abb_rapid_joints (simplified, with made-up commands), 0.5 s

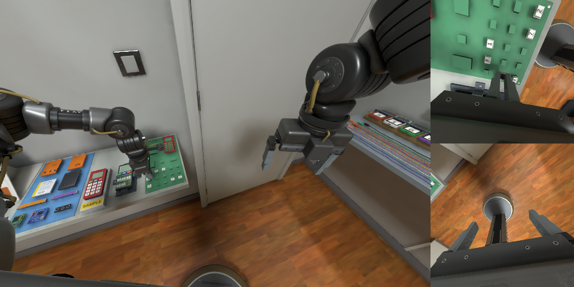R joints 136 27 -97 133 -70 39 -159, 354 -159 320, 0 0 -100, 0 -100 0, 110. L joints 103 44 -122 110 -65 1 -92, 483 327 45, 0 0 -100, -91 -41 0, 10. Torso joints 823. Camera 133 5 594, 72 5 -69, 7 -100 0
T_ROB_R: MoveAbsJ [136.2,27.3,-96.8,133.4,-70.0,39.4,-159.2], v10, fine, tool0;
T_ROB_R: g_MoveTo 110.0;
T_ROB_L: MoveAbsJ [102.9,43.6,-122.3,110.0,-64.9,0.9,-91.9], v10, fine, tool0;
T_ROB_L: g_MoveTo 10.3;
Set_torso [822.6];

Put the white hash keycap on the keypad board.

T_ROB_R: MoveAbsJ [136.1,27.4,-97.0,133.4,-70.1,39.2,-159.4], v10, fine, tool0;
T_ROB_L: MoveAbsJ [107.8,56.8,-124.6,115.1,-68.2,0.5,-99.9], v200, fine, tool0;
T_ROB_L: g_MoveTo 6.4;
Set_torso [823.4];
